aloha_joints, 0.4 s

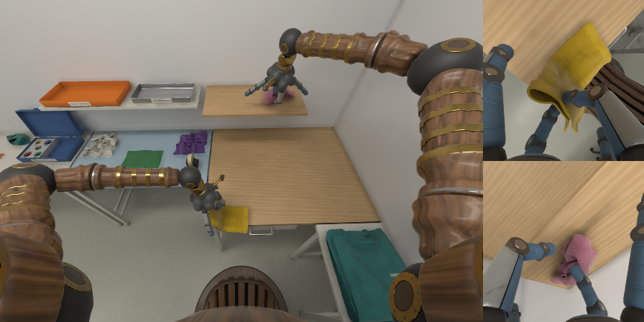R joints 29 102 -104 74 91 -65 45, 916 -171 1225, 34 1 -94, 94 2 34, 43, tips 0 -32 178, 145 0 158, 0 31 179, -146 0 158. L joints 55 73 -123 125 -122 64 -11, 458 132 909, 0 -19 -98, 0 -98 19, 2, tips 0 11 174, 115 0 177, 0 -11 174, -116 0 177. Torso joints 493. Base. Head 0 52. Camera 114 0 1730, 61 0 -79, 0 -100 0
[0.958, 1.279, -2.151, 2.183, -2.125, 1.114, -0.188, 0.01, 0.000, 0.011, 0.174, 0.115, 0.000, 0.177, 0.000, -0.011, 0.174, -0.116, 0.000, 0.177, 0.508, 1.782, -1.814, 1.298, 1.589, -1.143, 0.794, 0.22, 0.000, -0.032, 0.178, 0.145, 0.000, 0.158, 0.000, 0.031, 0.179, -0.146, 0.000, 0.158, 0.493, 0.000, 0.000, 0.000, -0.001, 0.909]

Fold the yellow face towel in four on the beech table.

[0.880, 1.278, -2.129, 2.182, -2.131, 1.192, -0.117, 0.00, 0.000, -0.005, 0.162, 0.116, 0.000, 0.177, 0.000, 0.017, 0.153, -0.116, 0.000, 0.176, 0.508, 1.781, -1.814, 1.297, 1.589, -1.142, 0.792, 0.22, 0.000, -0.032, 0.178, 0.146, 0.000, 0.158, 0.000, 0.032, 0.180, -0.146, 0.000, 0.158, 0.493, 0.000, 0.000, 0.000, 0.000, 0.909]
